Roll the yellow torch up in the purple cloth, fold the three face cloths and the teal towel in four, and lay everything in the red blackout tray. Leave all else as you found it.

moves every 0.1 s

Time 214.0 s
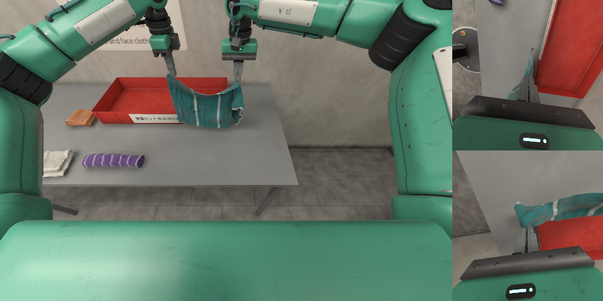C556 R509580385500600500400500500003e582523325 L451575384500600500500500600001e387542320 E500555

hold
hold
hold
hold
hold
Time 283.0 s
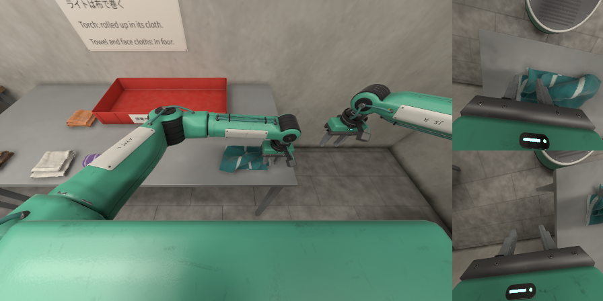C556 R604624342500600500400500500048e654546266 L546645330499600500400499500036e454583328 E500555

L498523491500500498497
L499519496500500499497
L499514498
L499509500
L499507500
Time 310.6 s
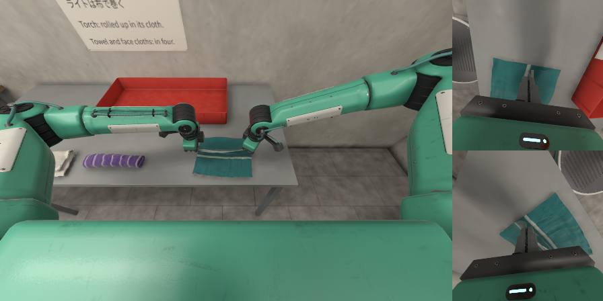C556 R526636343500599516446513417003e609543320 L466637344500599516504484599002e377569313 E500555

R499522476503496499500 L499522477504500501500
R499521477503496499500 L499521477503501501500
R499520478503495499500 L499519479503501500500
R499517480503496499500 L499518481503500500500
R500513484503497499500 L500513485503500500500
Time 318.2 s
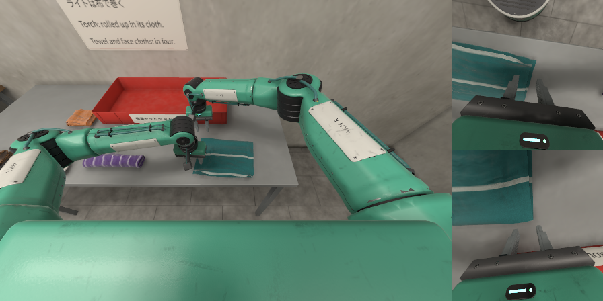C556 R470640376501600493400501499038e546561332 L466642330501600507400500505038e375586307 E500555

R500506497500514498500 L506509499499501498500
R500506496500515498500 L506510499499501498500
R500506496501516498500 L506509499500501498500
R499507496501516497500 L506509499500500498500
R499507496500516497500 L505510499
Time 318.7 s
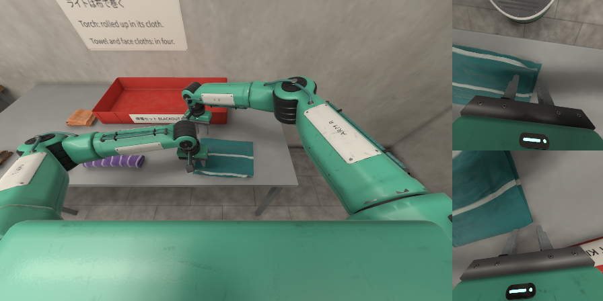C556 R469644374504600493404505526038e544563331 L469648330504600506400504506038e376589306 E500555

R499507496500516498500 L504511499500500499500
R501508497500516498500 L503511499500501499500
R501511497500513498500 L502509499
R500514497501510498500 L501508499
R500514498501506499500 L501506499
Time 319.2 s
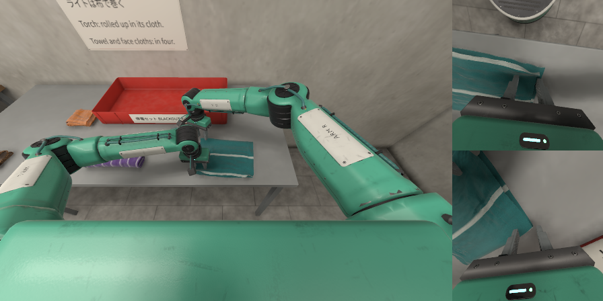C556 R469650373506600492412509547038e541566330 L470653330505600505400505507038e377592305 E500555

R500512498 L501505499
R501509499 L501504499
R501506499 L500504499
R501504499 L500504499
R501503499 L500505499
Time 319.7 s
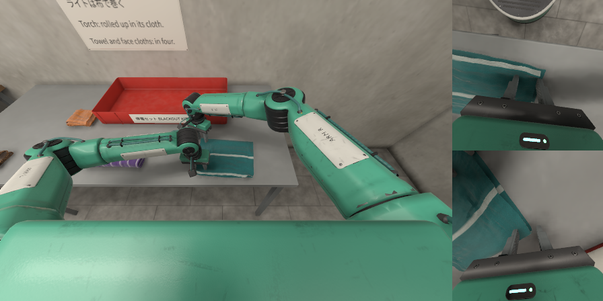C556 R468655373505600492413509549038e540570329 L470655330505600505400505507038e377593304 E500555

R502502499
hold
hold
R502501499500500500497 L501502499500500500497
R502501499499500500496
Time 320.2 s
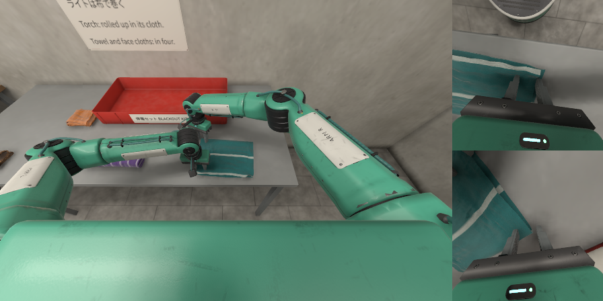C556 R468655373505600493413508549034e540570330 L470656331505600506400504507035e377593305 E500555

L501502499500500500497
R501501500500500500497
L501501499500500499497
R501501499500500500497
L501502499500500500497
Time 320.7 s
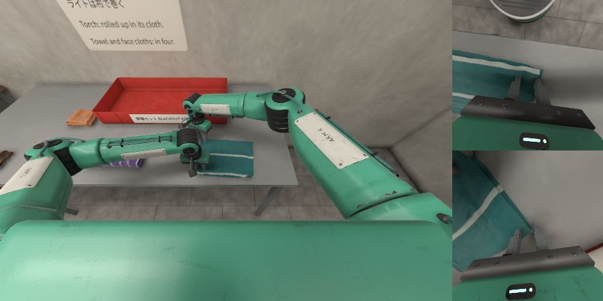C556 R468655373505600492413508549027e540570330 L469656331505600506400505507026e377593305 E500555

R501501499500500500497
L501501499500500500497
R501501499500500499497
L501501499499500499497
R501501499500500500497
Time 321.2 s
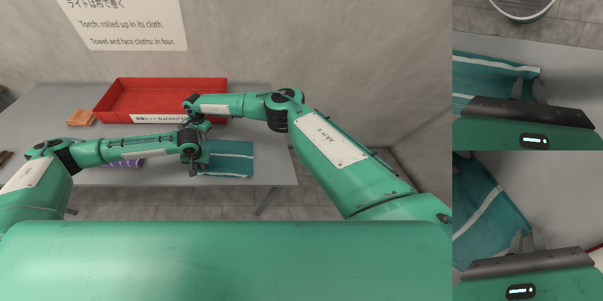C556 R468655373506600493413508549018e540570330 L470656331505600505400505507021e377593305 E500555

L501501499500500500497
R501500499500500500497
L501501499500500500497
R501500499500500500497
L501501499500500500497
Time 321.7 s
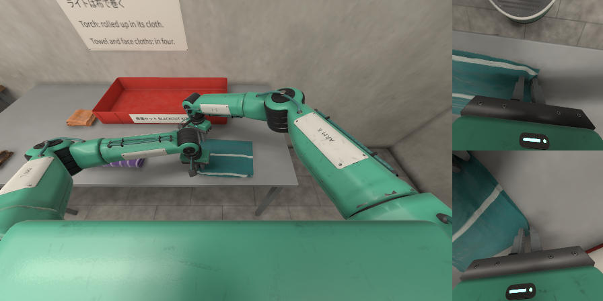C556 R468655373505600492413509549013e540570330 L470656331505600505400505507013e377593305 E500555

R501500499500500500497
L501501499500500500497
R501500499500500501497
L501501499500500500497
R501501500
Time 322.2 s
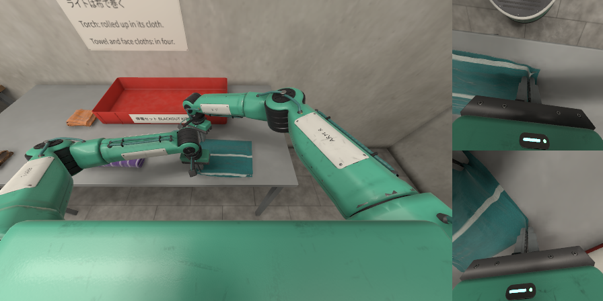C556 R468655373505600492413508549004e540570330 L470656331505600506400505507004e377593305 E500555

L500501499500500500497
hold
hold
hold
L500500498500500500540
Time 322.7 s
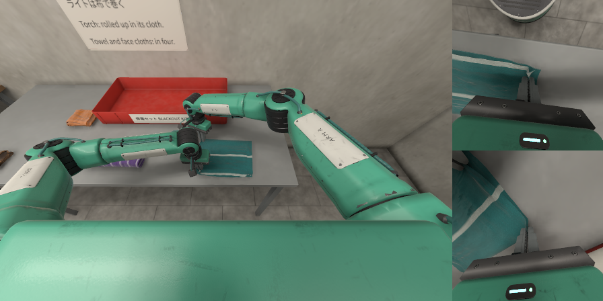C556 R468655373505600492413508549004e540570330 L470656331506600506400505507004e377593305 E500555

L501498498500500501540
L503496499500500501529
R501501499500500500497 L504495499500499502500
L505496499
L505497499500500502500
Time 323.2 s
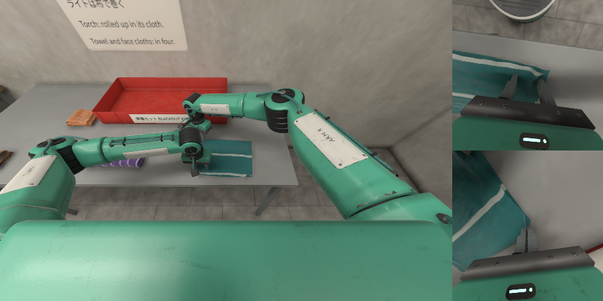C556 R468655373505600492413509549003e540570330 L471654330504600506400503506044e379593306 E500555

hold
L502499499
R501501499501500500508
hold
hold
hold
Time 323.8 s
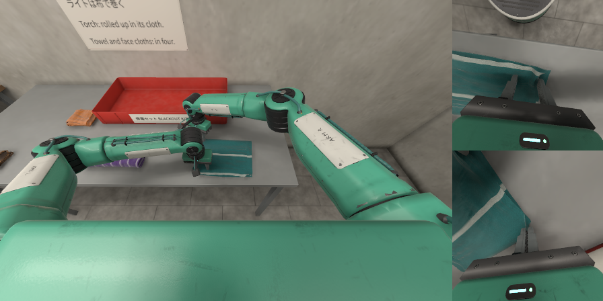C556 R468655373505600492413508549003e540570330 L471654330502600506400502507044e380593307 E500555

L493499499499499500497e494495498
L487499499499498500500
L490501500499499500497
L497503499
L501504499500500500500
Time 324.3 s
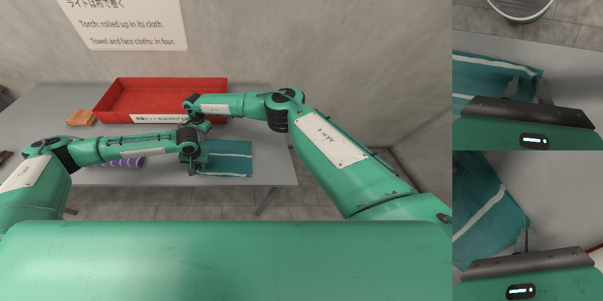C556 R468655373505600492413508549003e540570330 L468655330502600504400502505038e377592305 E500555

L501504499
L501503500
L501502500500500500497
hold
hold
hold
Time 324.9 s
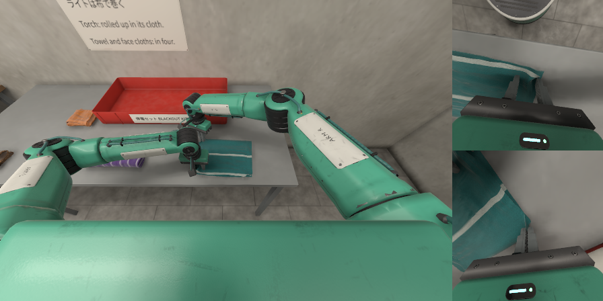C556 R468655373505600492413508549003e540570330 L468656330502600504400502505035e377592305 E500555

L500503499500500500497
L500503499500500500496
hold
L501503499500500500497
hold
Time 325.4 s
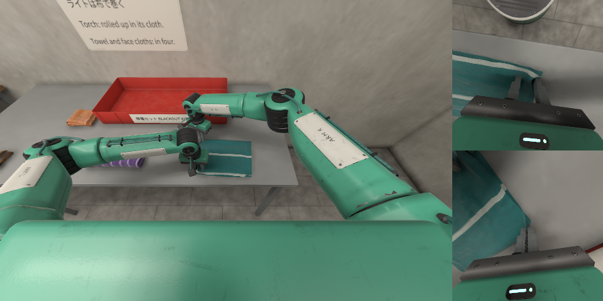C556 R468655373505600492413508549003e540570330 L468656330503600504400502505029e377592305 E500555

L501503499500500500497
hold
L500503499500500499497
hold
L500503499501500499497
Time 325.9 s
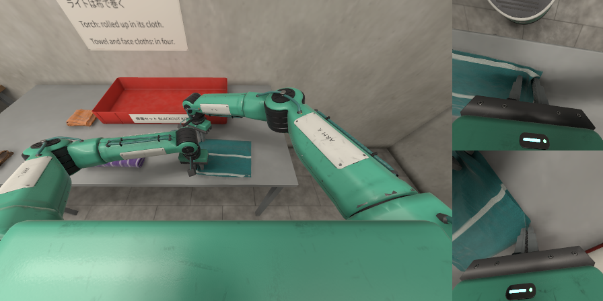C556 R468655373505600492413508549003e540570330 L468656330504600504400503505023e376592305 E500555

L501503499
L501503499500500499497
hold
L501503499500500500497
hold
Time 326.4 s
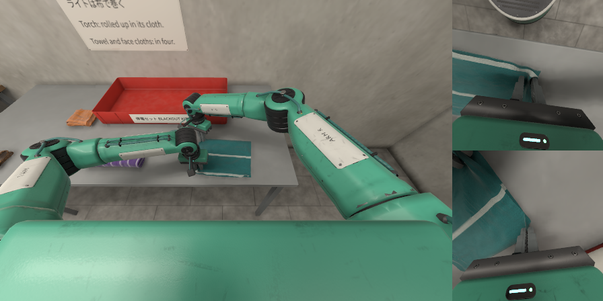C556 R468655373505600492413508549003e540570330 L468656331504600504400504505016e376592304 E500555

L501503499500500500497
hold
L501503499500500500497
hold
L501503498500500500497
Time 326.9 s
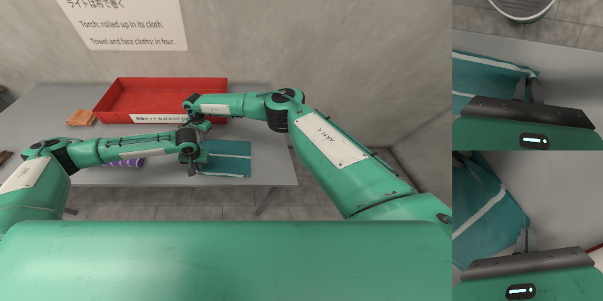C556 R468655373505600492413508549003e540570330 L468656331504600504400504505011e376592304 E500555

hold
L501503499500500500497
hold
hold
R502499499500500500504 L501501498
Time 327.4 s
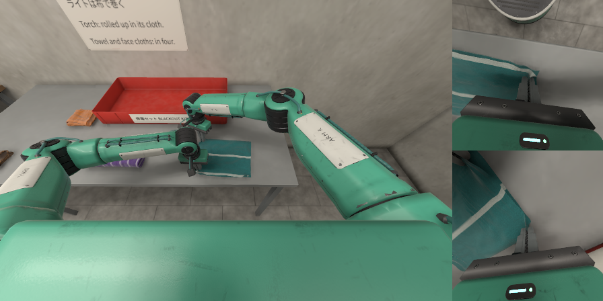C556 R468655373505600492413508549003e540570330 L468656331504600504400504505003e376592304 E500555

R502496499500500501500 L502498498500500500497
R502493500500499501500 L502495499500500501500
R502490499500499501500 L503491499
R502489498500499502500 L503489498501500501504
R502489498499499502500e503493501 L503489498501500501500
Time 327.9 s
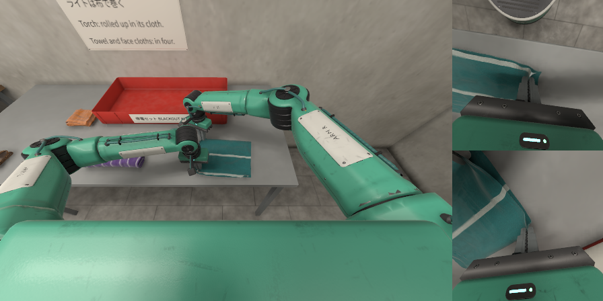C556 R469652373504600492413507548003e543568330 L468653330504600505400503505002e377591305 E500555

R503490499 L502491499
R502491500500499501500 L502492500500500501500
R502494499500499501500 L502493500
R502495499 L502494499500500501500
hold
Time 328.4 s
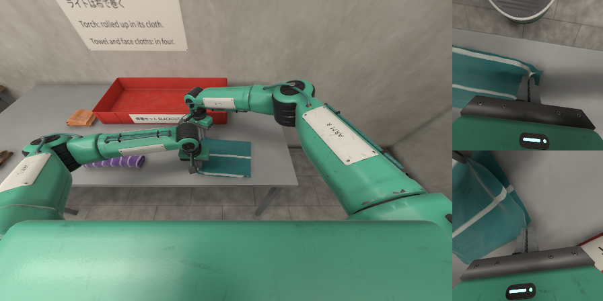C556 R470649373502600491412506547003e544565331 L469650330502600505400502505002e378590306 E500555

hold
hold
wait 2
R500504499 L501504501
R499509499500501499500 L502509502501501500500
R499511498 L502511503
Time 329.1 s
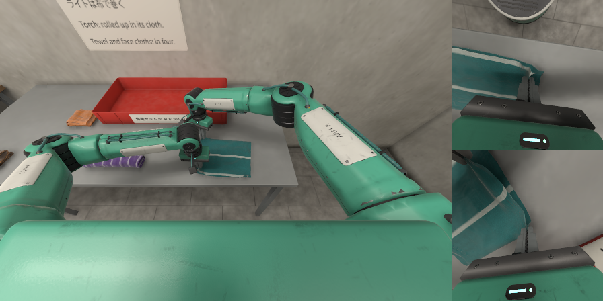C556 R469650373502600491412506547003e543567331 L469651331502600505400502505002e378591306 E500555

R499510499501501499500 L501510503500501501500
R500506499 L501506501500501501500
L502502499
R501499499500500500500
hold
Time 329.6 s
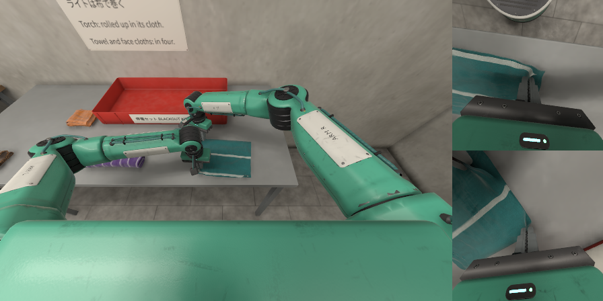C556 R469653373503600492413507548003e542568330 L469655331501600505400501507002e379592306 E500555

hold
L501498500500500500539
L501497500
L501495499
L500492498
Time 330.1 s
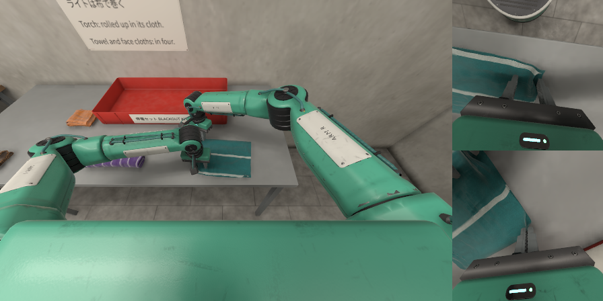C556 R469653373504600491413507548003e541568330 L470654331501600505400501507041e379592306 E500555

L498489495500502500500
L495487490500504500500
L492489485500506501500
L490493483500506501500
L494497488500504501500e493494497
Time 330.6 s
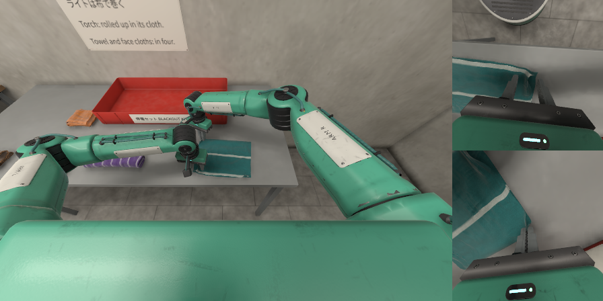C556 R469653373504600491413507548003e541568330 L467649327501600505401501513041e375589304 E500555

L498499495
hold
hold
L500505498
L499512497499500500500
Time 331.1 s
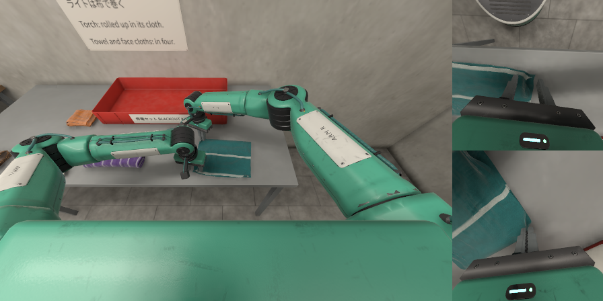C556 R469654373504600491413507548003e541568330 L465649325501600505401500515041e374589304 E500555

L500515498
L501513498
L501510499
L500507499
L501505499
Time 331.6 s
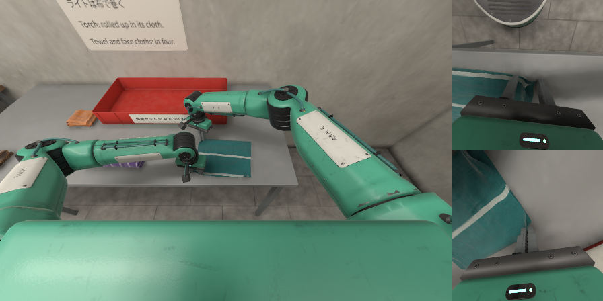C556 R469653373504600491413507548003e541568330 L465656325501600504401500515041e374592303 E500555

L501503499
L501503499
hold
hold
L501503499500500501497
hold
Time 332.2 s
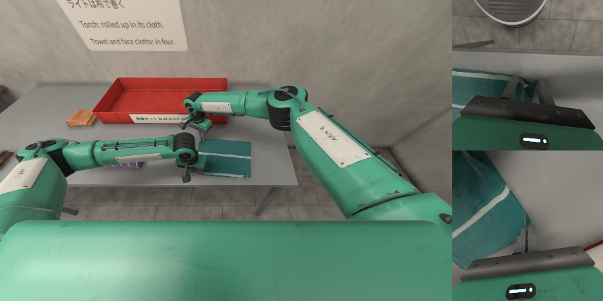C556 R469654373504600491413507548003e541569330 L465656325502600504401501515040e375592303 E500555

hold
R501499499 L500503499500500501497
hold
L499502499500500501497
hold
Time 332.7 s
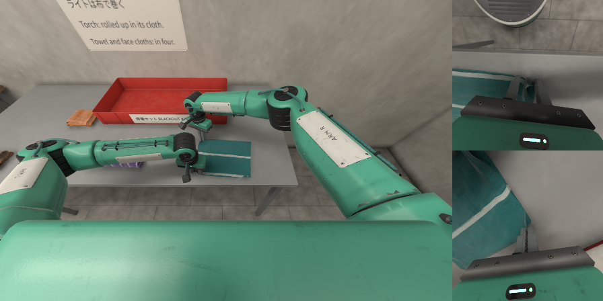C556 R469654373504600491413507548003e541569330 L465656325502600504401501516033e374592303 E500555

L500503499500500501497
hold
L500502499500500501497
hold
L499503499500500501497
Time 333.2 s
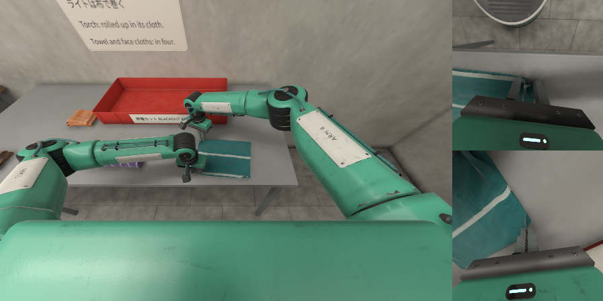C556 R469654373504600491413507548003e541568330 L465656325502600504401501516027e375592303 E500555

hold
L499503498500499501497
hold
L500503499500500501497
hold
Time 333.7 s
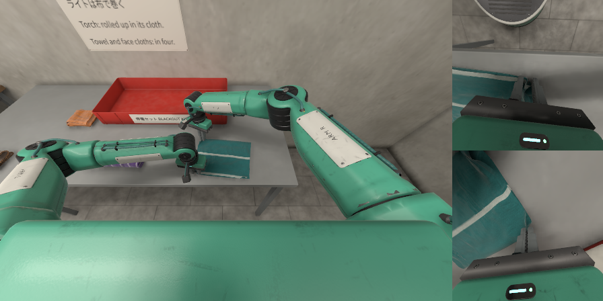C556 R469653373504600491413507548003e541568330 L465656325502600505401501515019e374592303 E500555

L500503499500500501497
hold
L499503498500500501497
hold
L499503499500500501497
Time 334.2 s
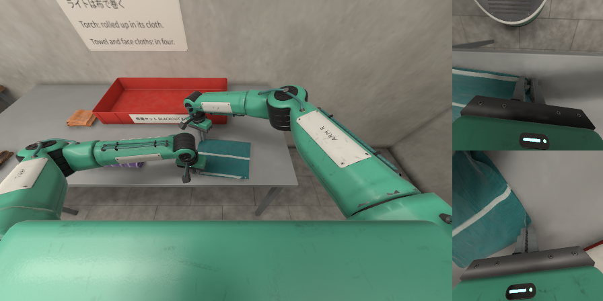C556 R469654373504600491413507548003e541568330 L465656325502600505401501516014e374592303 E500555

hold
hold
hold
hold
L500502499499500501496
hold
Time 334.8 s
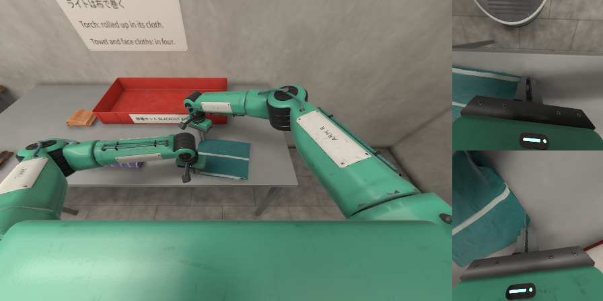C556 R469653373504600491413507548003e541568330 L465656325501600504401501516008e374592303 E500555

L500502499500500501497
hold
L500501498500500500497
hold
hold
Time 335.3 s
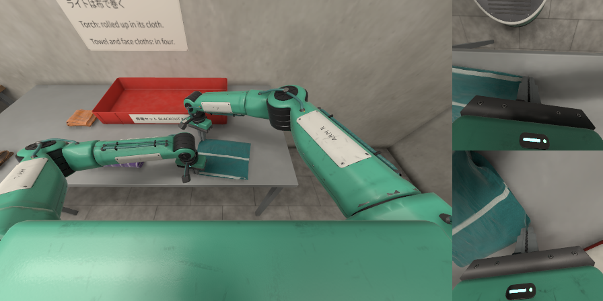C556 R469653373504600491413507548003e541568330 L465656325502600505401501516002e374592303 E500555

L501502498500500501504
R501498499 L501501498
R504494499500498501500 L503495498
R507488498500496502500 L505488498500500501500
R510483498501495502500 L509483498500499502500
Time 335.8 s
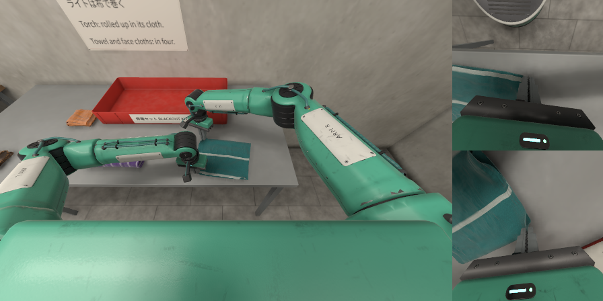C556 R471651373502600492411506545003e544567331 L467653324500600505401500516003e376591304 E500555

R512480498501495503500 L511481498501499502500
R514479497501494503500 L513480498501500502500
R516478497500493503500 L515479497501500503500
R519478497500492503500 L518478497501500503500e520492519
R523478497501492504500 L520478497501500503500
